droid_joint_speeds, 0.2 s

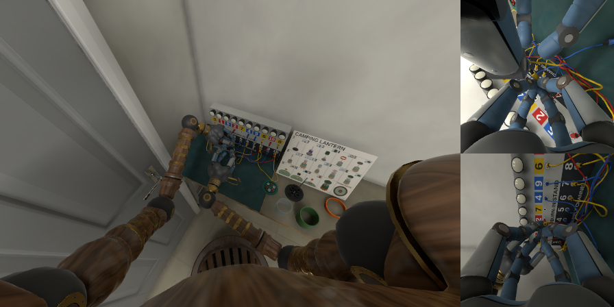R joints -34 -7 -10 103 -90 -74 -51, 607 -93 194, 87 -50 0, 35 61 -71, 36, tips 0 -28 179, 28 0 179, 0 28 179, -28 0 179. L joints 1 28 -23 84 55 -88 -36, 696 -130 180, -2 -75 -66, -41 61 -68, 4, tips 0 14 178, 8 -2 179, -2 -10 179, -6 2 178. Torso joints 469. Base. Head -10 54. Camera 107 -13 903, 57 -11 -81, -18 -98 0

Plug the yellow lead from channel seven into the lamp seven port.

[0.00, 0.00, 0.00, 0.00, 0.00, 0.00, 0.00, 0.81, 0.000, 0.000, 0.000, 0.000, 0.000, 0.000, 0.000, 0.000, 0.000, 0.000, 0.000, 0.000, 0.01, 0.07, -0.02, -0.13, 0.15, -0.04, -0.38, 1.00, 0.000, 0.000, 0.000, 0.000, 0.000, 0.000, 0.000, 0.000, 0.000, 0.000, 0.000, 0.000, 0.000, 0.000, 0.000, 0.00, 0.00, 0.00]
